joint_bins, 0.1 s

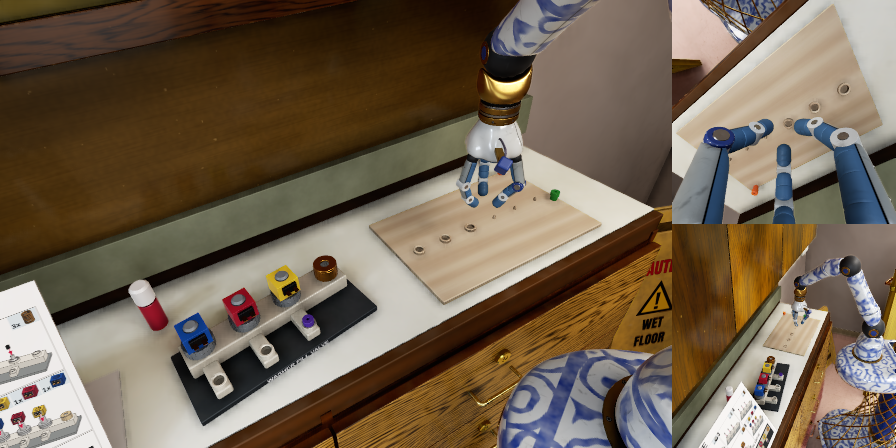R joints 18 23 -25 109 12 51 -48, 395 -264 119, 0 0 -100, 100 -1 0, 28, tips 0 -23 147, 19 11 147, -19 11 147. Torso joints 586. Base. Camera 198 358 562, 53 -58 -62, -78 -61 -9

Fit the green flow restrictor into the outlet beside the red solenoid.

140 133 128 120 130 131 115 51 128 128 128 128 128 128 128 128 128 128 128 128 128
